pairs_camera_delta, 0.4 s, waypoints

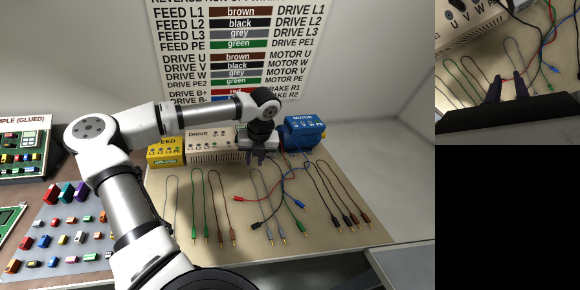R 119 53 628, 4 68 73, 100 4 -9, 26. Base. Head -6 43. Camera 606, 0 -73 -69

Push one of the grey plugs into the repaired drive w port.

position x=+40 y=+74 z=-29 rotation rx=-27.1 ry=-5.5 rz=-3.3
